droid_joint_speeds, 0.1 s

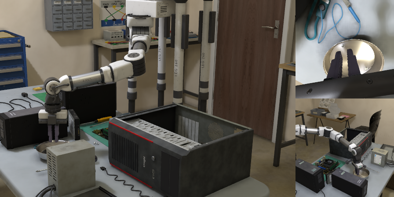R joints -42 79 96 73 101 79 103, 855 49 58, 5 2 -100, -69 72 -2, 12. Torso joints 676. Base. Camera 1935 1401 731, -75 -60 -28, -63 78 1

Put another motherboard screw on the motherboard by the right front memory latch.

[0.01, 0.00, 0.00, -0.01, 0.00, 0.00, 0.00, 0.89, 0.000, 0.000, 0.000, 0.00]
